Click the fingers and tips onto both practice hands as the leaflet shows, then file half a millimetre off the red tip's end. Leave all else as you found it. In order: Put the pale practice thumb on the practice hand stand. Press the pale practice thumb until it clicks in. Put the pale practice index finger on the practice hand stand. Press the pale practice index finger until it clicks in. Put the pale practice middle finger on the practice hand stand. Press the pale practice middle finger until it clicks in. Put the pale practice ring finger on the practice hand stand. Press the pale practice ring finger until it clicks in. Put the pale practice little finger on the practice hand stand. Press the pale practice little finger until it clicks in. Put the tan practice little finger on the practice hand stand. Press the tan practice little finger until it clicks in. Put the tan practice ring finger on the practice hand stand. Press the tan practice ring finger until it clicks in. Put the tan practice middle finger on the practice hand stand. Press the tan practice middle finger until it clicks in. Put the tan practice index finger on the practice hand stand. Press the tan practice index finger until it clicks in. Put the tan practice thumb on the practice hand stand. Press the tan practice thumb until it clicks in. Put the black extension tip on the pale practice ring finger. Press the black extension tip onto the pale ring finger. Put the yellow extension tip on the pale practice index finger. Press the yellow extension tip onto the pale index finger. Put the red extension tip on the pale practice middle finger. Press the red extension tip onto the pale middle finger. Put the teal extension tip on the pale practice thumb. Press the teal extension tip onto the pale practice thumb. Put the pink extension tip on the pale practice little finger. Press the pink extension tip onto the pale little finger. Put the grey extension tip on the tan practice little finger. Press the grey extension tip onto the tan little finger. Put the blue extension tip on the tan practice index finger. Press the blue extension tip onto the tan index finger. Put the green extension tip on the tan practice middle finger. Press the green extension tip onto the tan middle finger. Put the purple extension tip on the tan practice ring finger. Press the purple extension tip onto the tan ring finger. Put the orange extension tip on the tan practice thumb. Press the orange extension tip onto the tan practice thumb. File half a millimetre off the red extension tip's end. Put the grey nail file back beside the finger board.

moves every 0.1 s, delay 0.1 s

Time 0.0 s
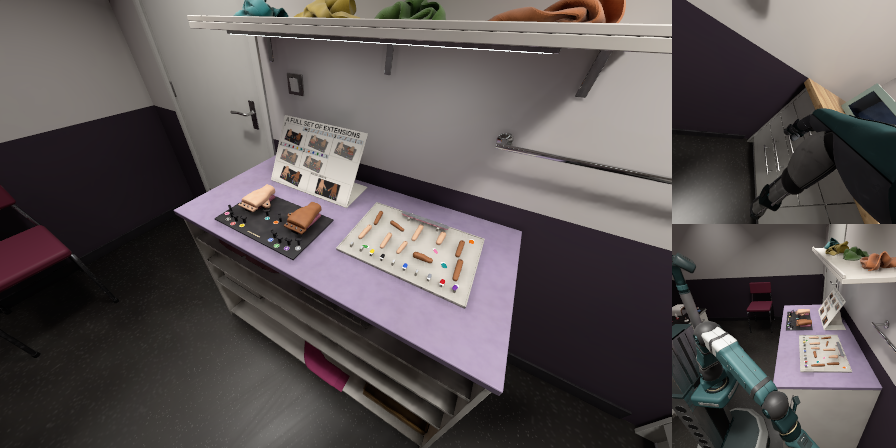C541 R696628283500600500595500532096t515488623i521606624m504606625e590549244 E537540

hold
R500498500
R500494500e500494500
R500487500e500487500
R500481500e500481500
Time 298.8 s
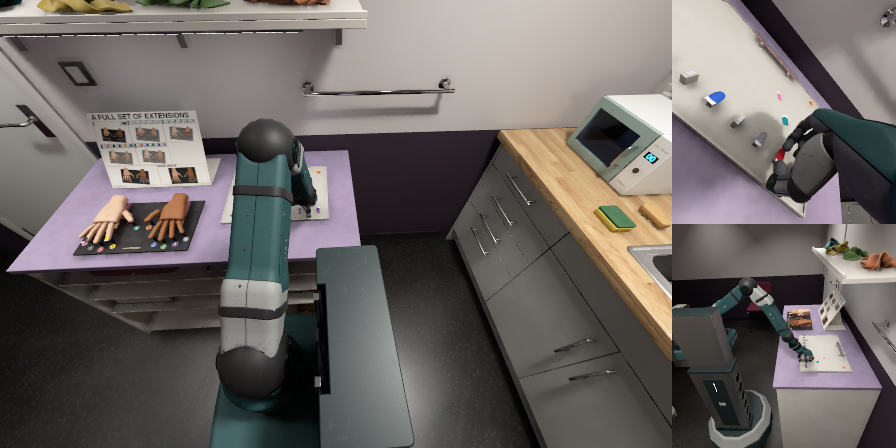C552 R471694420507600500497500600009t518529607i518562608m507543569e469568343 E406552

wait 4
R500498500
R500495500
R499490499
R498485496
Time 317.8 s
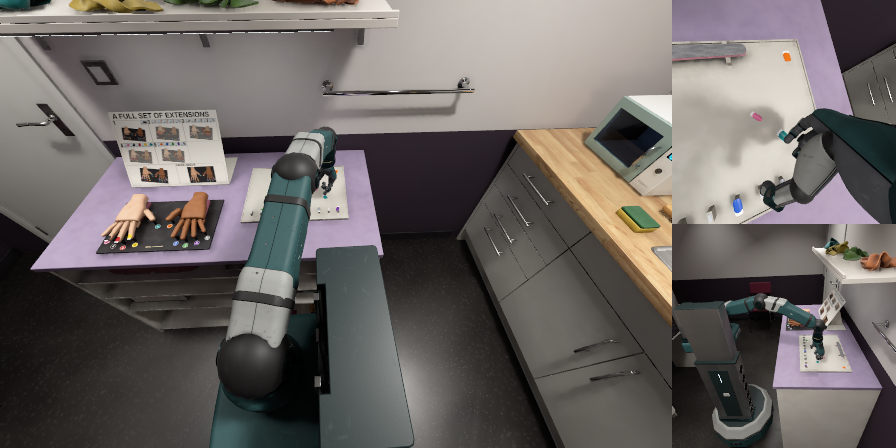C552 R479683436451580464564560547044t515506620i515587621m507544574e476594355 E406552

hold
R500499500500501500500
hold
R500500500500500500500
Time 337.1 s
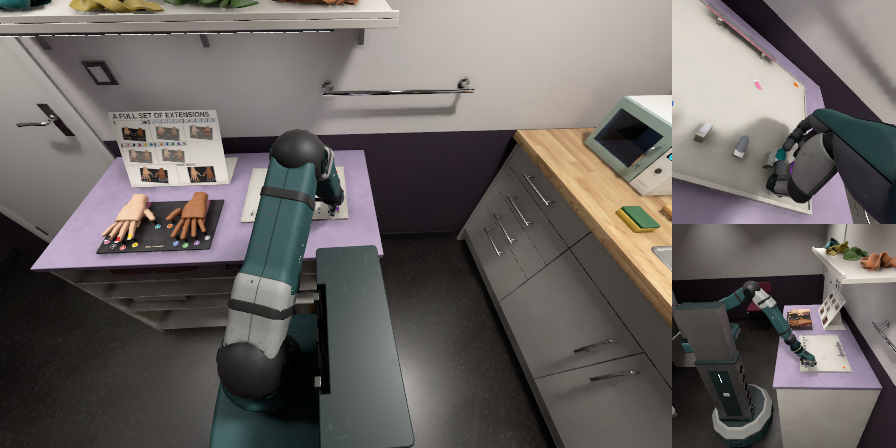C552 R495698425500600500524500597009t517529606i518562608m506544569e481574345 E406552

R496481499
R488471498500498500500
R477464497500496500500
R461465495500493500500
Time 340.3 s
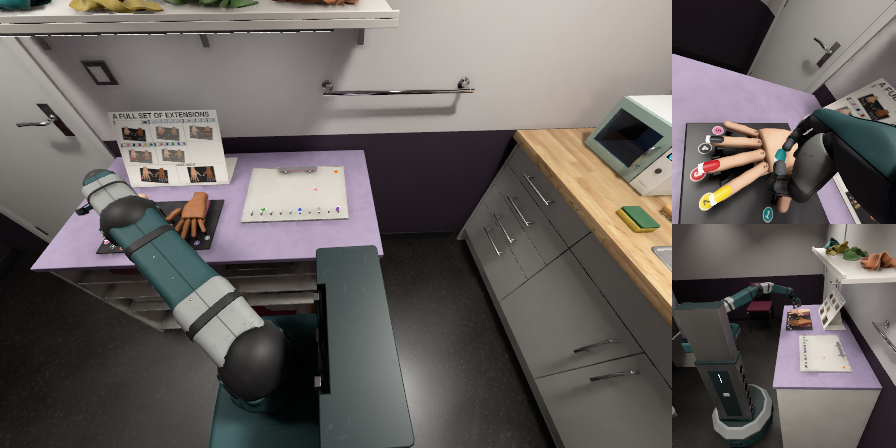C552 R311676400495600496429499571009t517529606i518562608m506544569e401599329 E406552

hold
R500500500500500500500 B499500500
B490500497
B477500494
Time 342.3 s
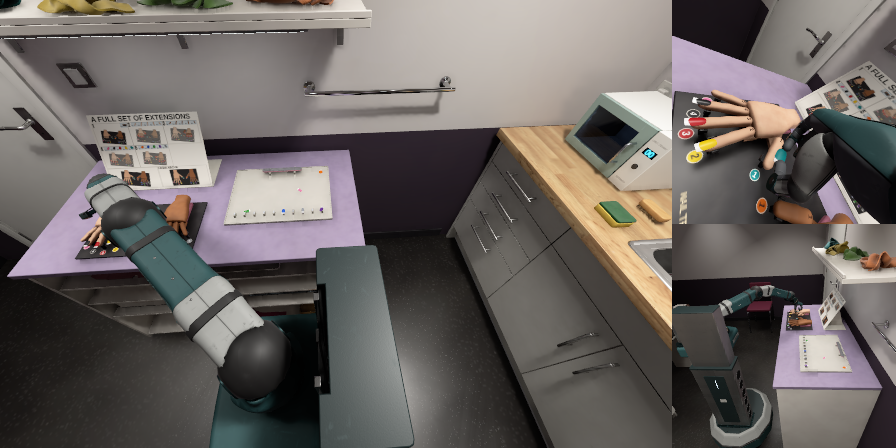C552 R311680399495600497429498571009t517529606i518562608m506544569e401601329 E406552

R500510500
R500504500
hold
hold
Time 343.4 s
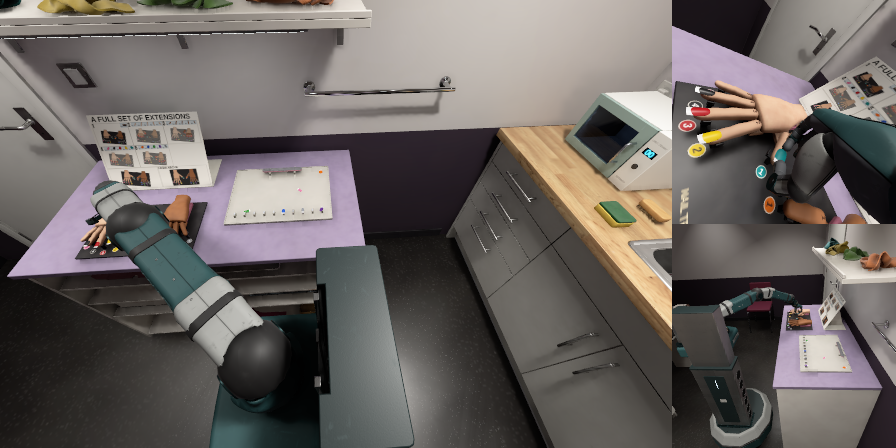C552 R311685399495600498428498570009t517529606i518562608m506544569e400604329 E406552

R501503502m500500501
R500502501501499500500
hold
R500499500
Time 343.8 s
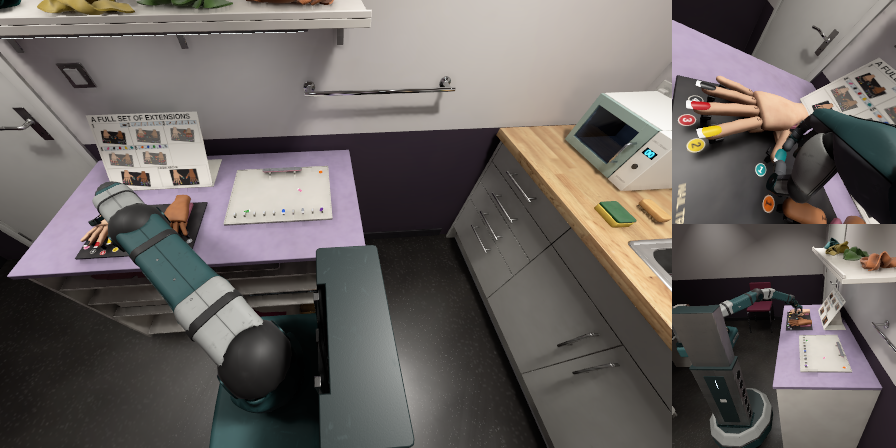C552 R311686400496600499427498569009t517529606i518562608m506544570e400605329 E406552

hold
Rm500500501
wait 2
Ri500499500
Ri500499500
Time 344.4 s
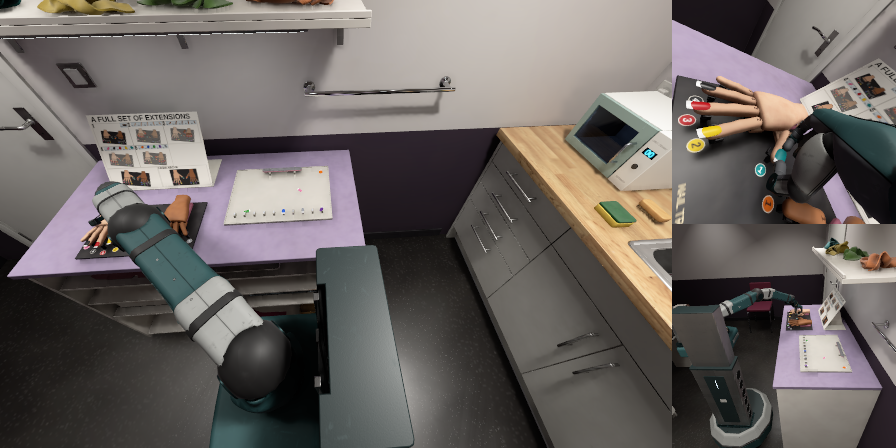C552 R311686400496600499427498569009t517529606i518562608m506543571e400604329 E406552

Rt500498500i500502500m500500499
Rt500495502i500505500
Rt499495500i499506500m500500501
Rt499498500m500500502
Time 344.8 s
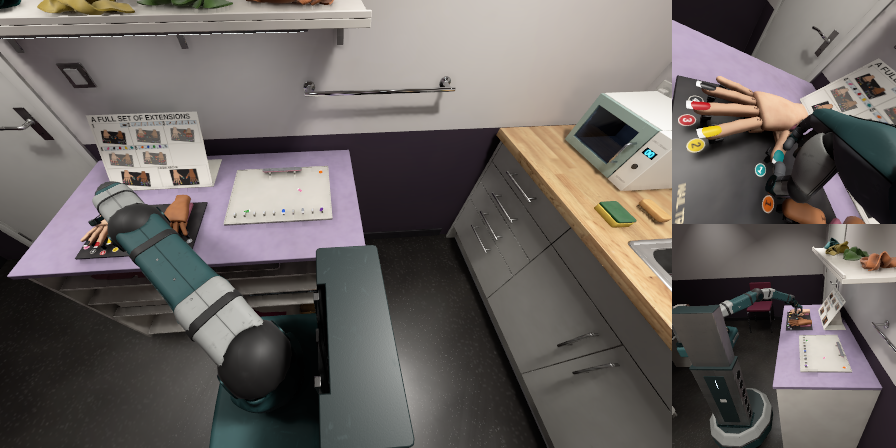C552 R311686400496600499427498569015t517525607i518567608m506543570e400604329 E406552

Rt500500499m500500503
Ri500501500
Rm500500502
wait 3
R500498500
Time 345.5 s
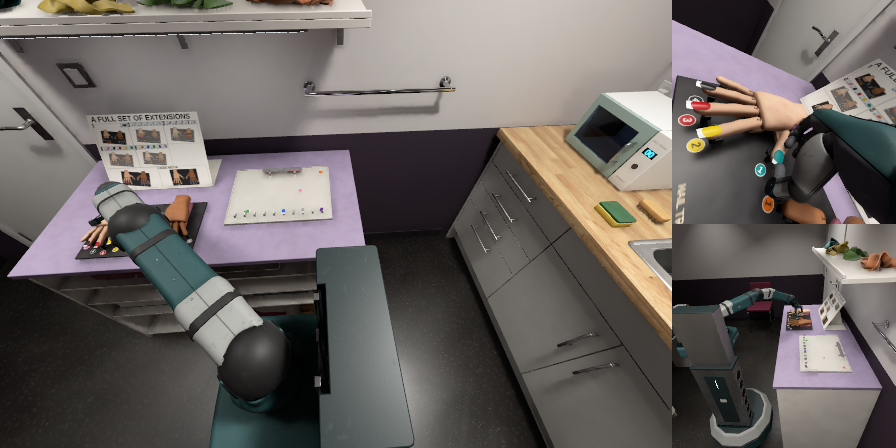C552 R311686400496600499427498569016t517525606i517569608m506543574e400604329 E406552

R501495500
R503491500
R505488500500501500500
R505489500
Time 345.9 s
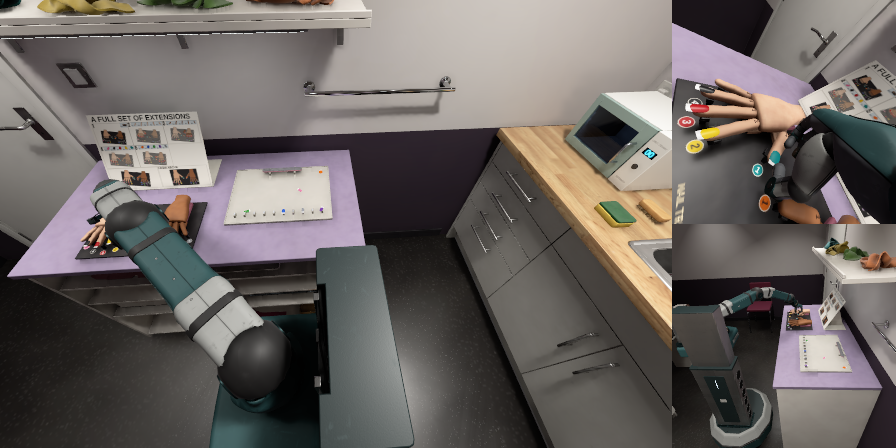C552 R312683400495600499428497569016t517525606i517569608m506543574e401601329 E406552

R505492500
R503495501
hold
hold
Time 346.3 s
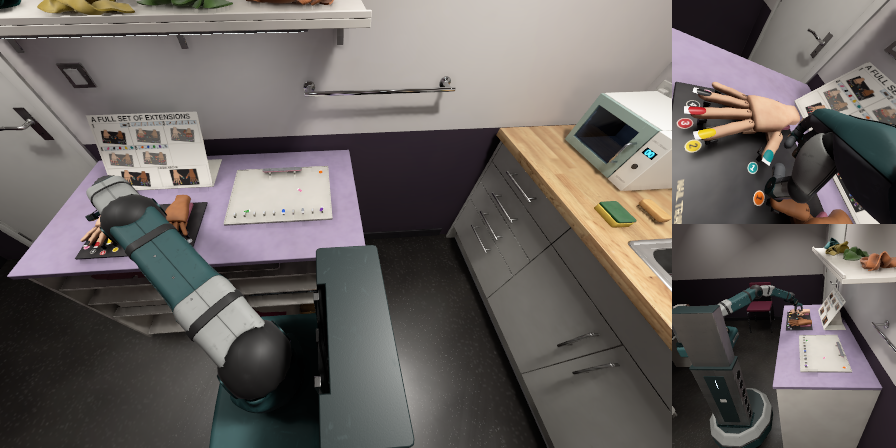C552 R313680400495600499428497569016t517525606i517569608m506543574e402598329 E406552

hold
hold
R501502497498499497500
R502505493496498494500
R503509491495496491500
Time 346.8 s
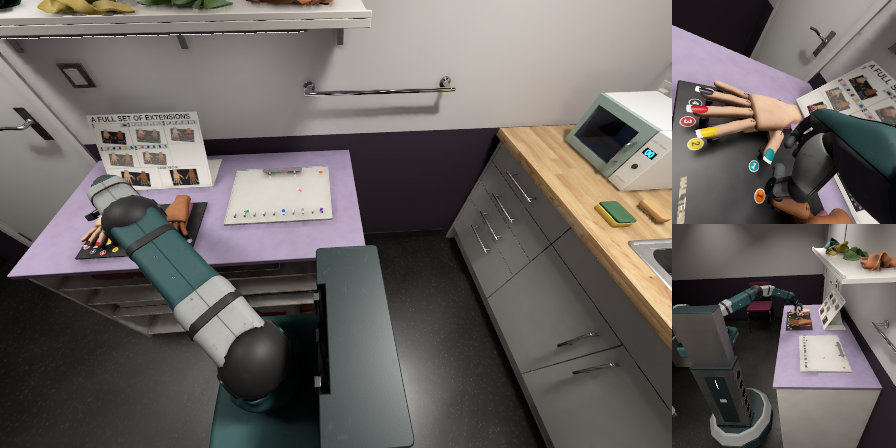C552 R314681399499600497427501569016t517525606i517569608m506543574e401599329 E406552

R504512491495496491500
R503514493496497493500
R502513496
R501511499
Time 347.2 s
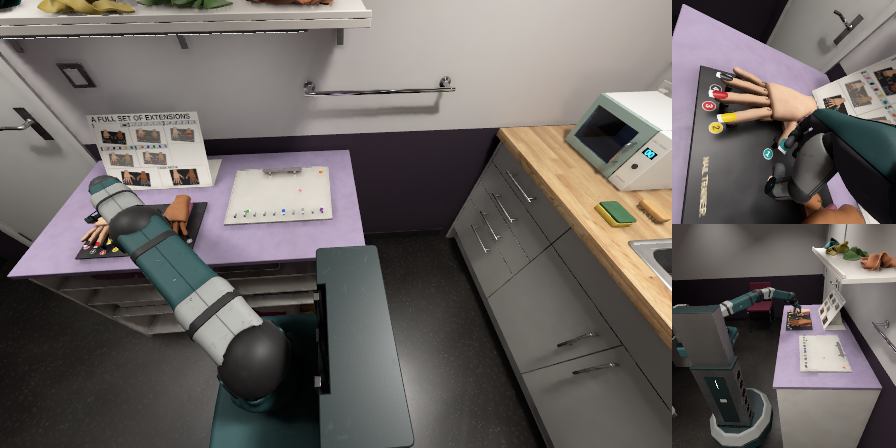C552 R316686396510599491425513565016t517525606i517568607m506543574e400607329 E406552

R501512499
R501513499
R501513499
Ri499503503
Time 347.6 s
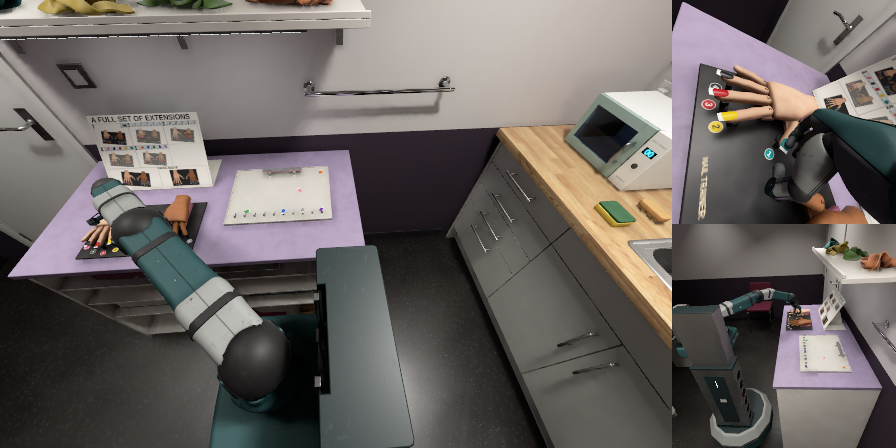C552 R315687397508599492425511565015t517525606i518567605m506543574e399608330 E406552

R502511498i499504504
R502506498
R502499498i499505505
R502492499
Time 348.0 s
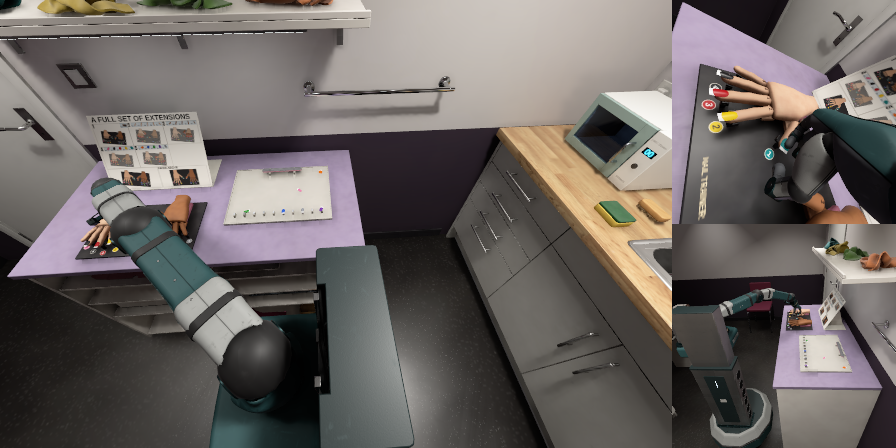C552 R315687396508599492425512565016t517525606i517567606m506543574e399607330 E406552

R501485499i499504503
R501480500i500501500
R500481500i500498498
R500489500
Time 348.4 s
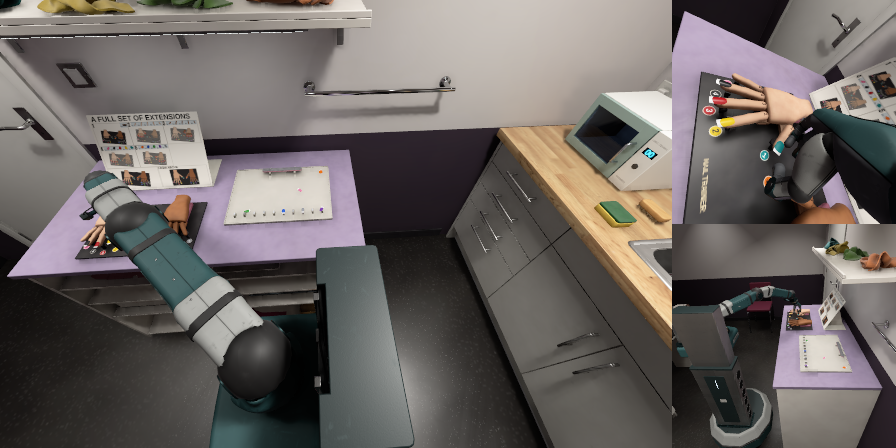C552 R316679396510599491425513565018t517525606i517571609m506543574e400602329 E406552

hold
hold
hold
R500505500
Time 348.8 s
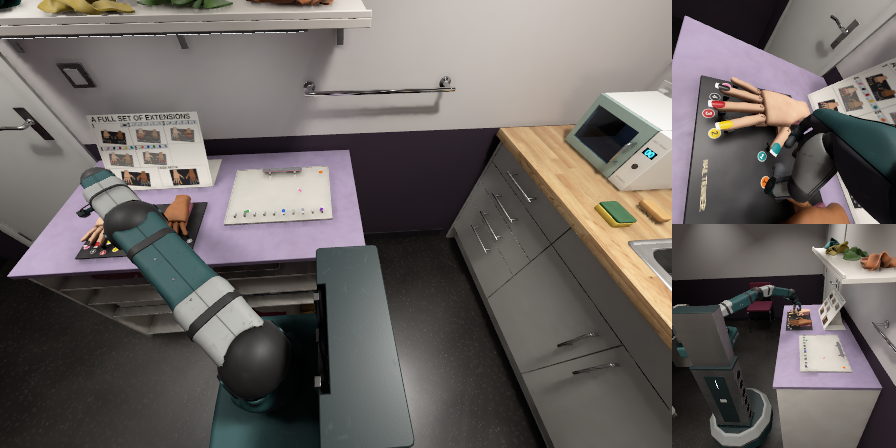C552 R316678396510599491425513565017t517525606i517570608m506543574e400602329 E406552

R500511500
R500516500
R500519500
R500518500
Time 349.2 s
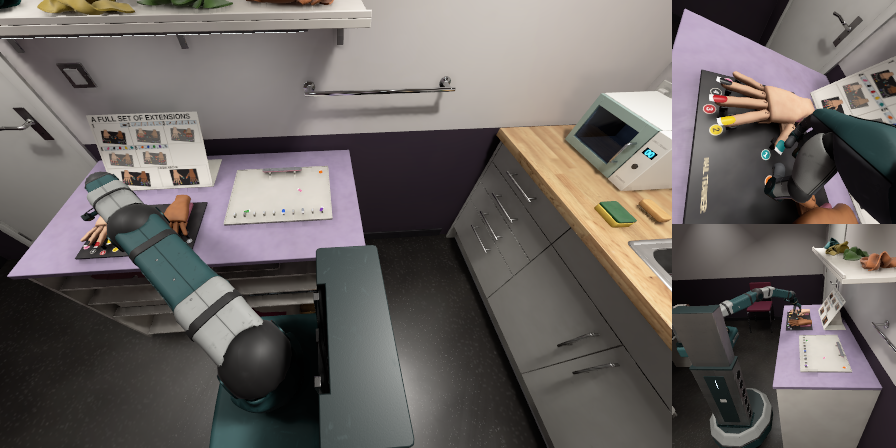C552 R316684396510599491425513565017t517525606i517570608m506543574e400604329 E406552

R500515500
R501514499
R501517499
R502518498
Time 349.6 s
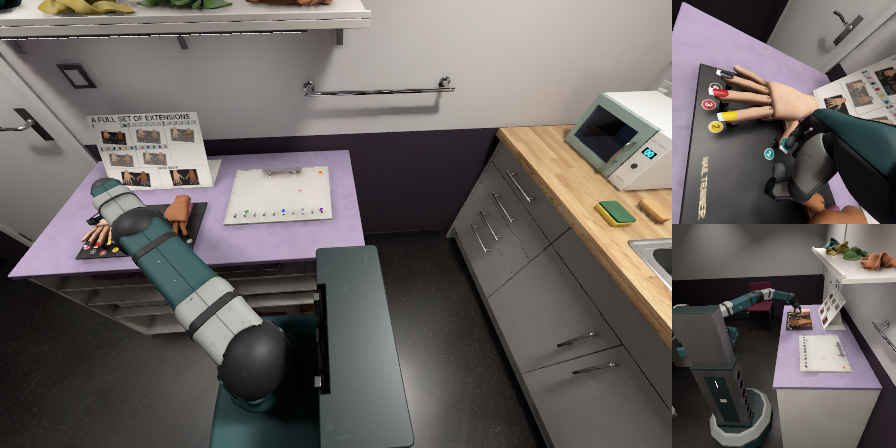C552 R315687397508599492425511565016t517525606i518567605m506543574e399608330 E406552

R502519497498499497500i499503504
Ri499504504
Ri499505505
Ri499506506
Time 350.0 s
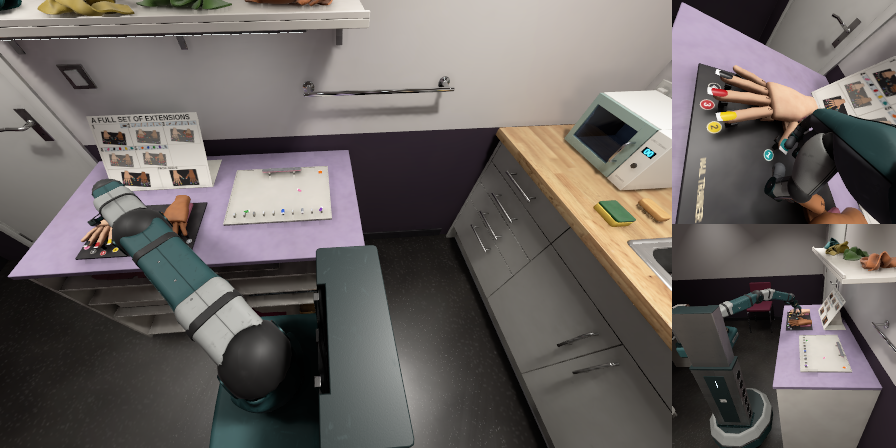C552 R314687397507600494424510565015t517525606i518565605m506543574e398608330 E406552

Ri498507506
Ri498508506
R503517497i498509507
R503509497
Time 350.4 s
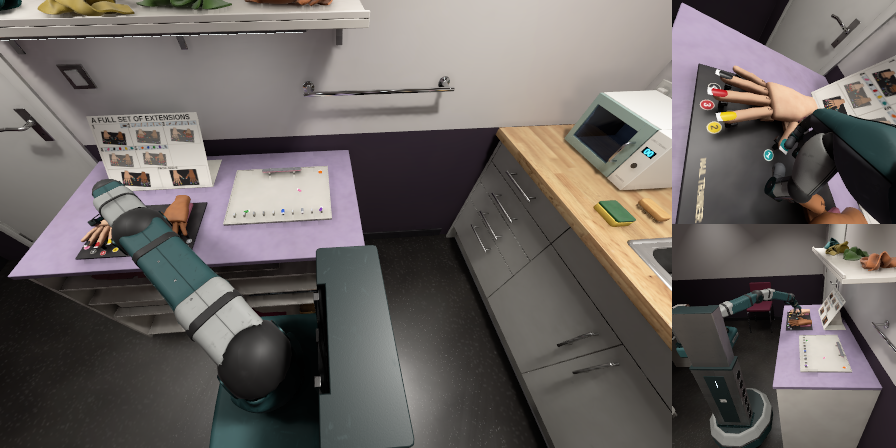C552 R314687397507600494424509565015t517525606i518566605m506543574e398608330 E406552

R503500497i498510507
R502492498
R501485499
R501481500i499504501
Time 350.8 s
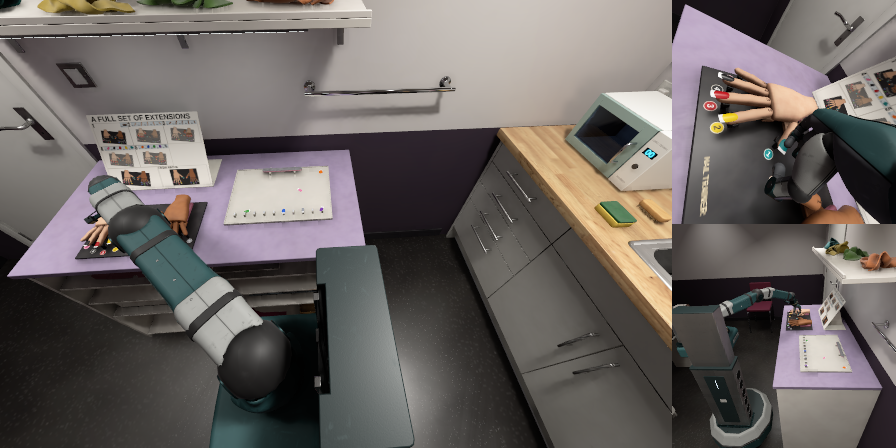C552 R316684396510599492424513564019t517525606i516574612m506543574e400606329 E406552

R501481500i501496496
R501488499i501494495
Ri501495496
R500500500
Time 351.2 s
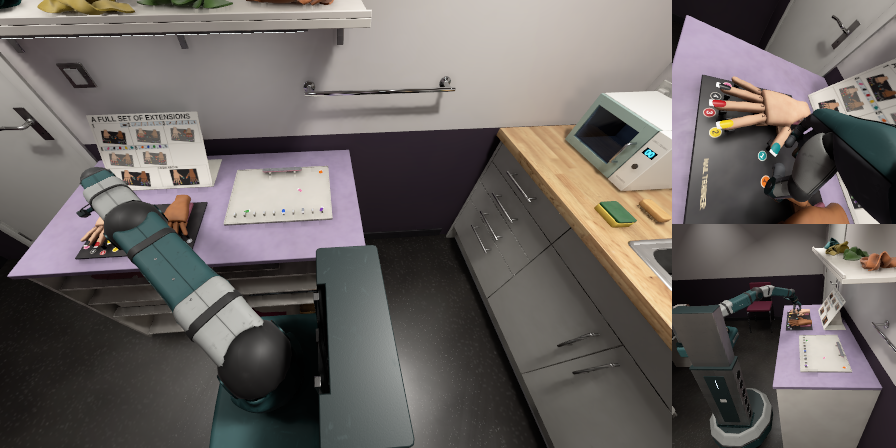C552 R316678396511599491424514564018t517525606i517571608m506543574e400602329 E406552

hold
R500500500i500499500
R502500501t500498500i500501500
R510500504500502500500
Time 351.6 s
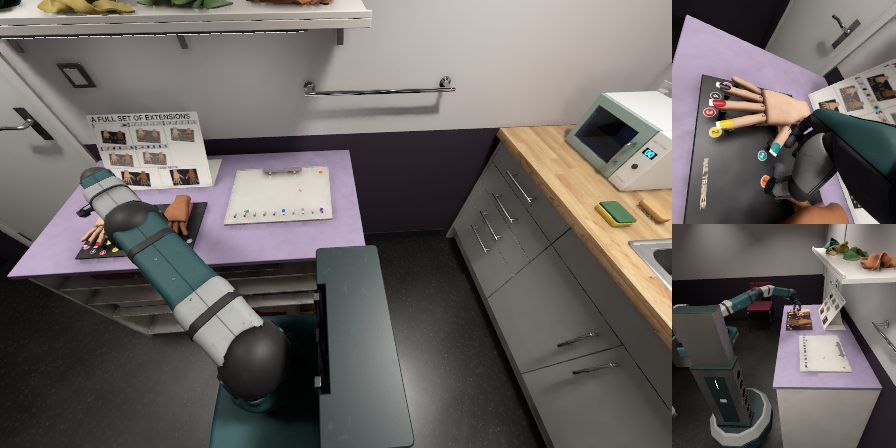C552 R316678396511599491424514564017t517525606i517569608m506543574e400602329 E406552

R522501508500504501500
R540501515501506501500
R555501520501508501500
R565500524501509501500
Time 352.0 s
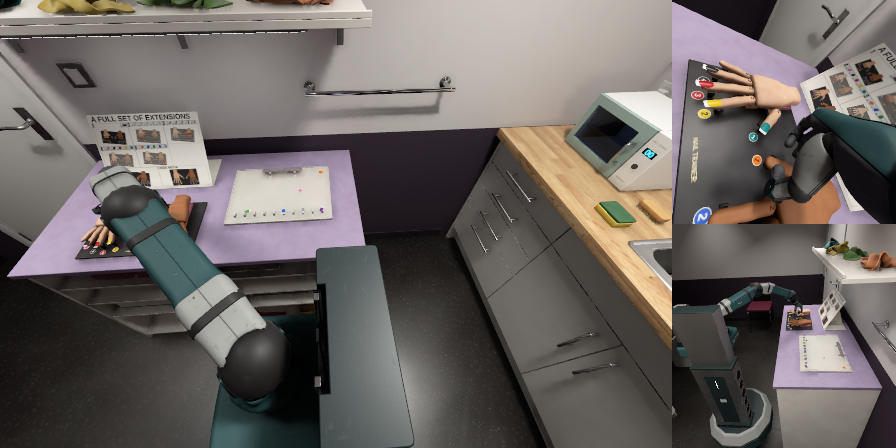C552 R332679402508599491430512571019t517523606i517571608m506543574e408589331 E406552

R569500526501510501500
R570500526501511501500
R571500526501511501500
R571500527502511500500
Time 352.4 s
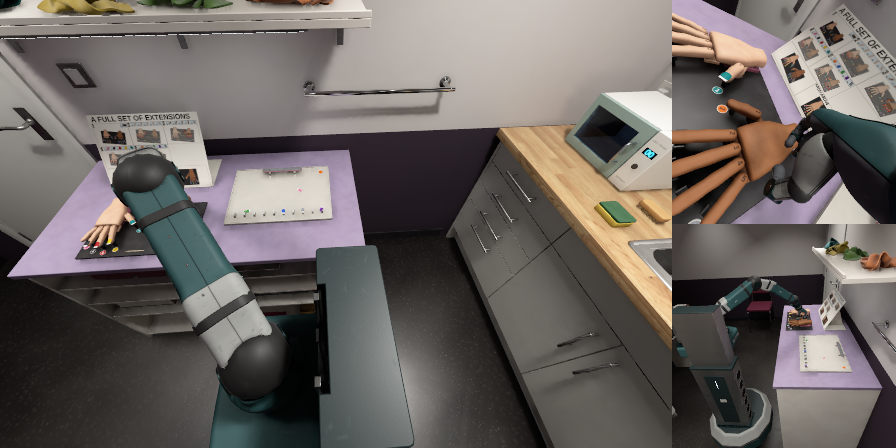C552 R357679411505600492441510580019t517523606i517571608m506543574e418579334 E406552

R571500527502512500500
R571500527501512500500
R572500527501512500500
R572500527502513500500
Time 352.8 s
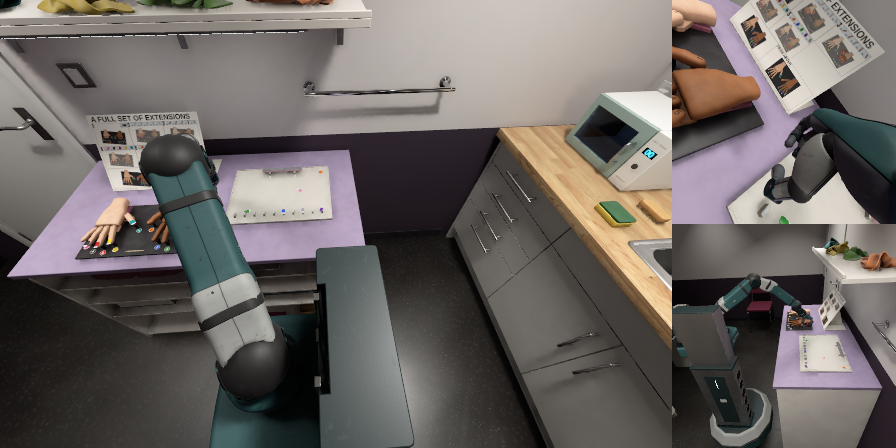C552 R387679422503600494456507589019t517523606i517571608m506543574e431572338 E406552

R572501527502513501500
R572500527502512500500
R571500527502512500500
R572500526502512500500
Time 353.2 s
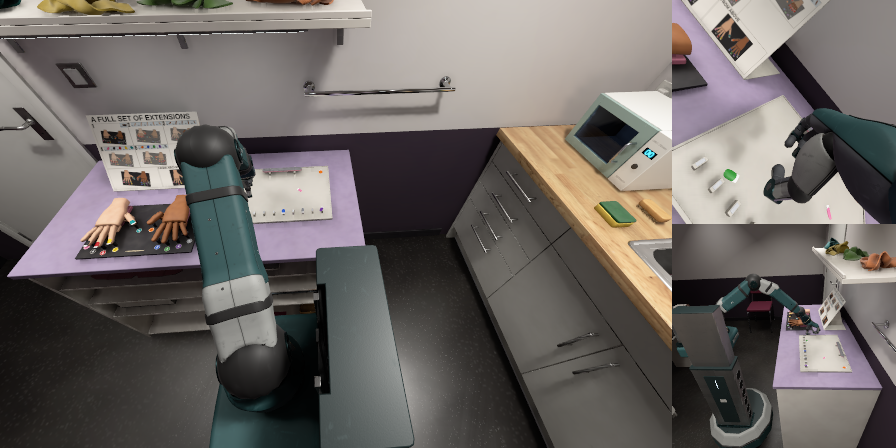C552 R420679435501600496476504597019t517523606i517571608m506543574e447571343 E406552

R571501526502512500500
R567503524502511500500
R560507521502510500500
R546513517502507500500
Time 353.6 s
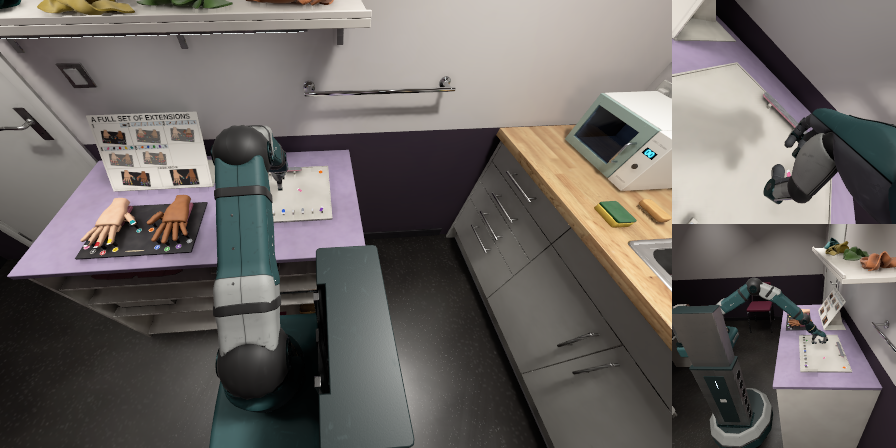C552 R445680444501600498491502600019t517523606i517571608m506543574e456573346 E406552

R533519512501505500500
R524522508501503500500
R518523506501503500500
R513518504
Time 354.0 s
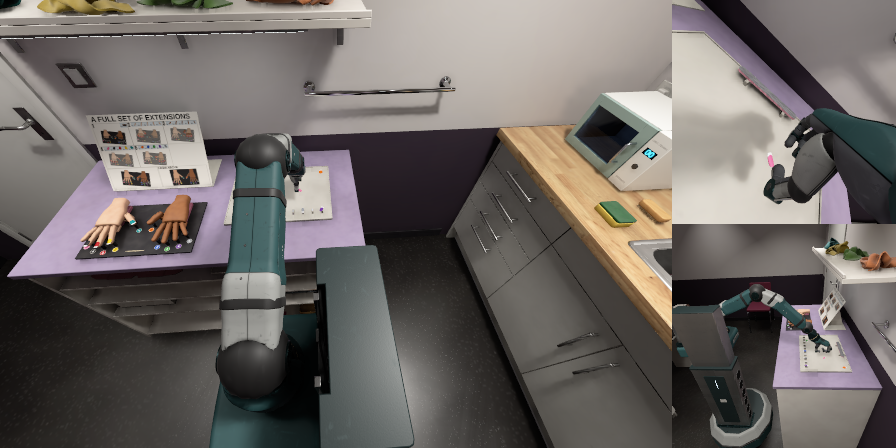C552 R458688449501600500498500600019t517523606i517571608m506543574e463580350 E406552

R508512502
R504505501
R501502500500500500500
hold
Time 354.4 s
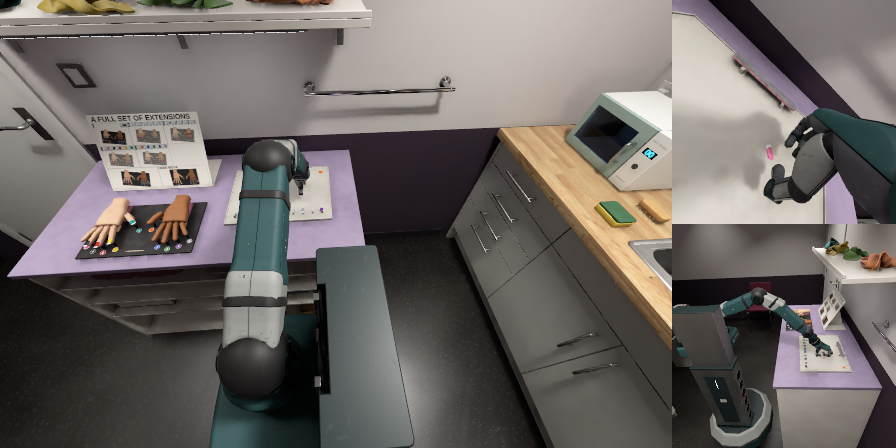C552 R461693450501600500499500600019t517523606i517571608m506543574e464584353 E406552

hold
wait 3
R498499495495500500500t499494500i499506500
R496500491491500501500
R496505492491500501500
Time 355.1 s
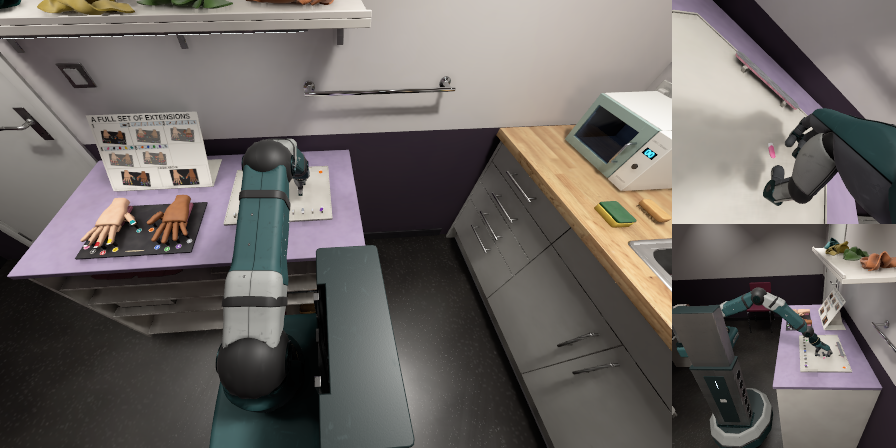C552 R460693448500600493500507600026t516519606i516575608m506543574e464584353 E406552

R497511494492500500500
R498511496
R499508498
R500504499
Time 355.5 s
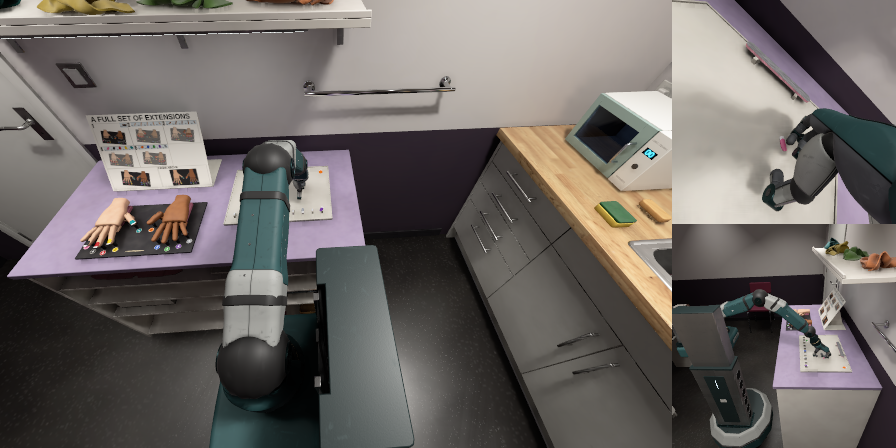C552 R459696446500599486499514599028t516517606i516577608m506543574e464587354 E406552

R500502498
R500502496
R500502493
R501502491
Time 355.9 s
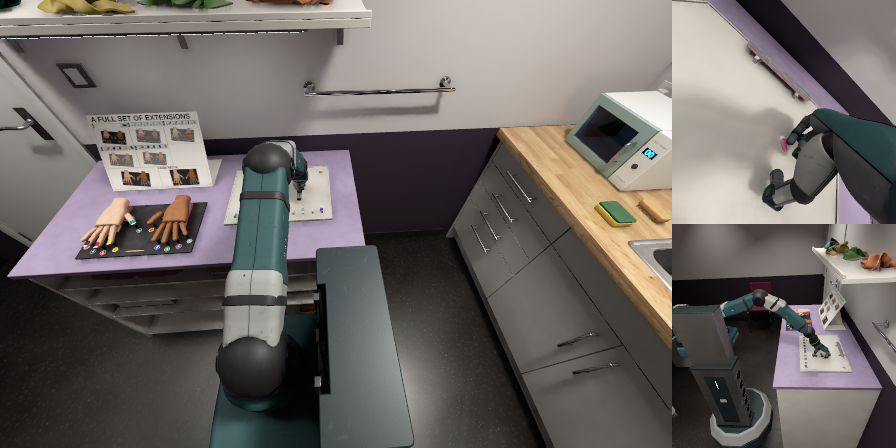C552 R459697445500599487499513599028t516517606i516576607m506543574e464587354 E406552

R501502490
R501501490
R501501489
R501502489499501500500
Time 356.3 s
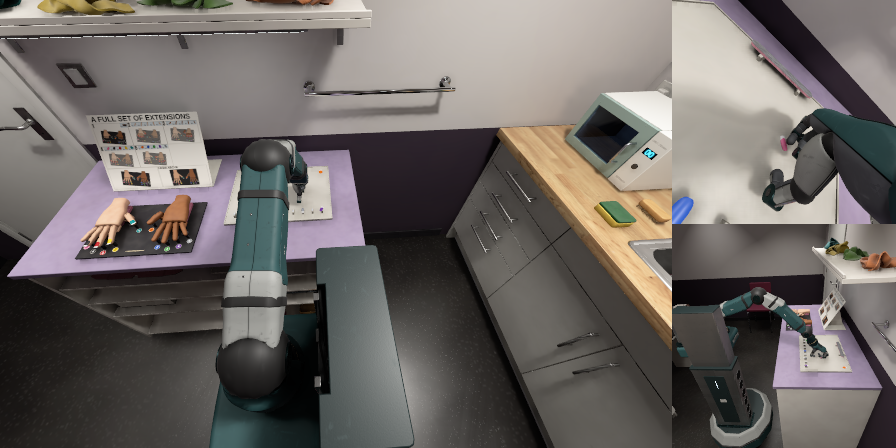C552 R460697441500599487499513599028t516517606i516576607m506543574e464584352 E406552

R500502490i500500501
R500502492
R500501494
R500496496
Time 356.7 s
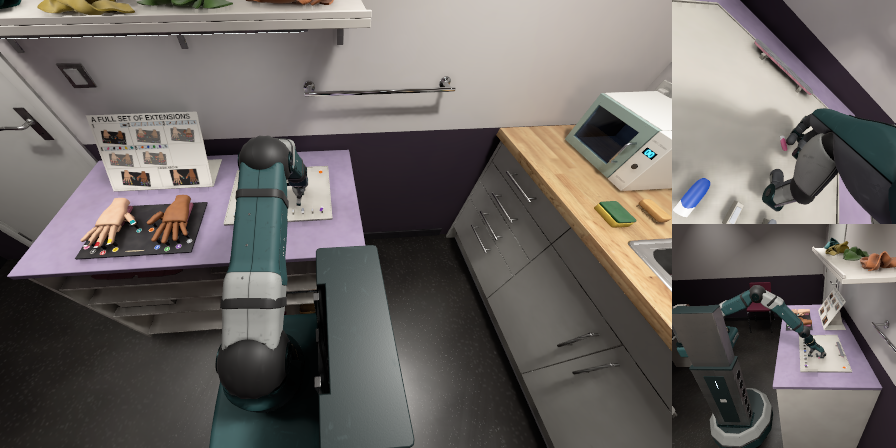C552 R460697437500599487500513599028t516517606i516576607m506543574e464581351 E406552

R500491498
R500488500
R501488500
R501492500
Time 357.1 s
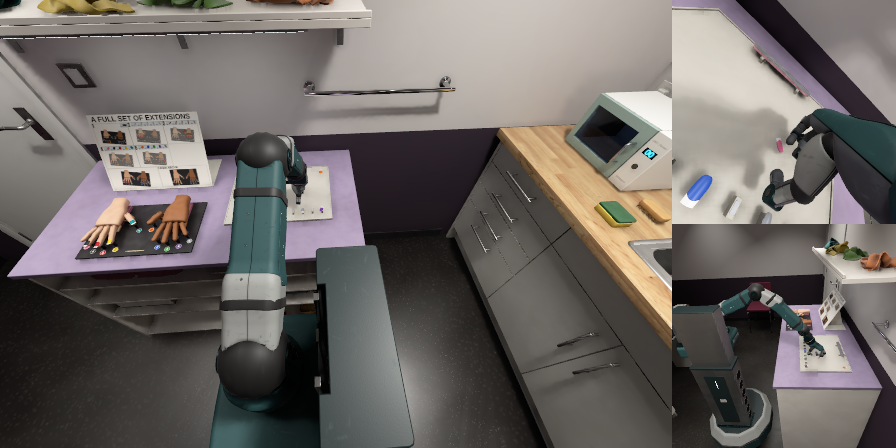C552 R460692437500599486500514599028t516517606i516577608m506543574e464578349 E406552

R500497500i500500499
hold
hold
R500496500t499496504i499506506
R500491500500498499500t499492511i499510513
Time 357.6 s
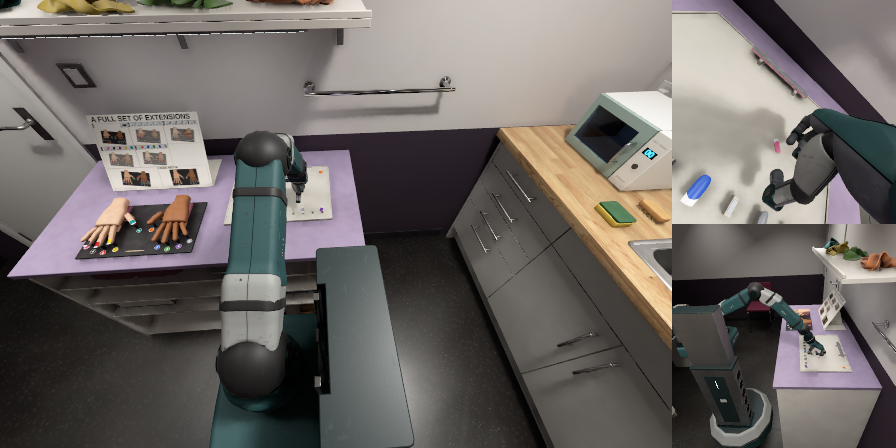C552 R460692437500599486500514599028t516517606i516576607m506543574e464577349 E406552

R501486500498492496500t499491512
R501484500496485492500i500504506
R502484501494476488500i500501502
R503486502493468485500
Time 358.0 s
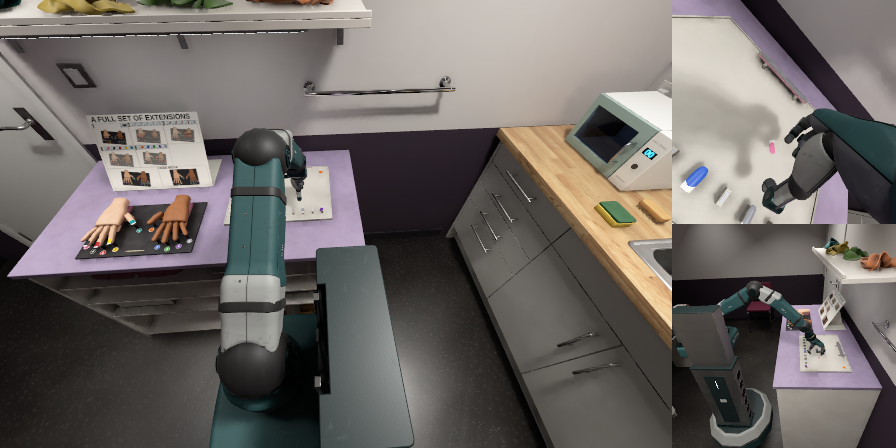C552 R460686437508598484489517598042t515508619i515587620m506543574e464575348 E406552

R504489503492464484500t500499501
R504491504491462485500
R504494506491461486500
R503495507492460487500
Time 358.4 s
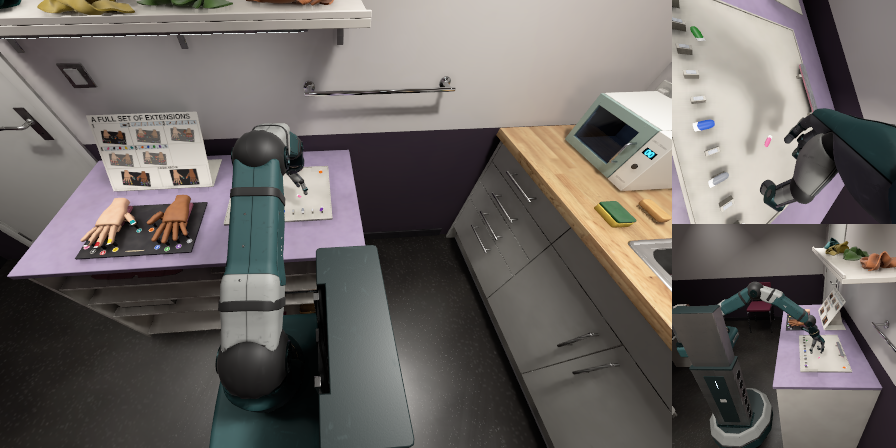C552 R463681438538591485448535578044t515507620i515587621m506543574e462578349 E406552

R502496508492460488500
R502497509491460489500
R501498509491459491500
R499498509492459492500
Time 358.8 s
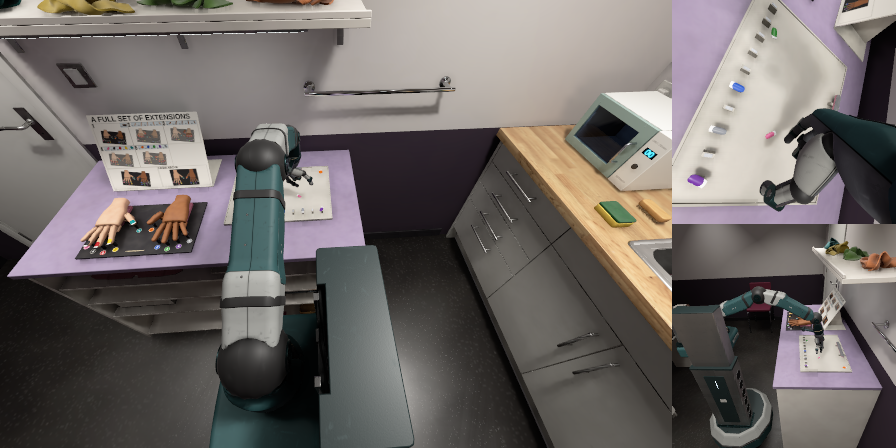C552 R465679442558582504422554533044t515507620i515587621m506543574e461585353 E406552

R497499509492459493500
R496502509492459495500
R495507509492461496500
R493511507492464497500
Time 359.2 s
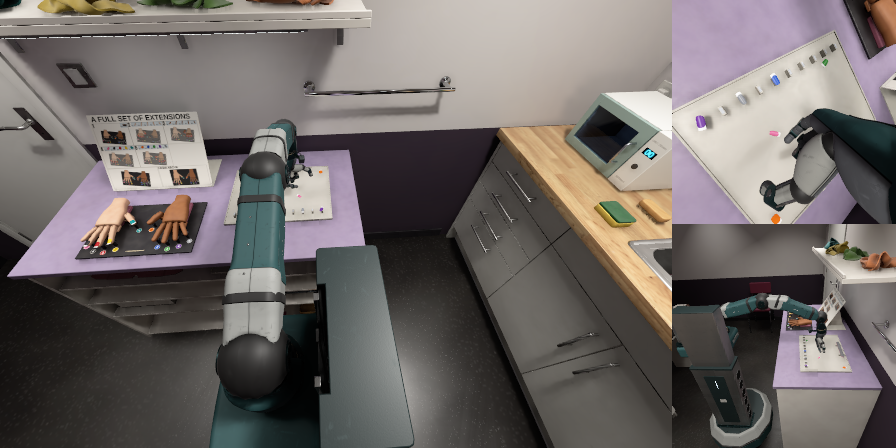C552 R464679447555578530425562476044t515507620i515587621m506543574e459595356 E406552

R494511504494472499500
R495508502496481499500
R498504501499491500500
R499502501500497500500
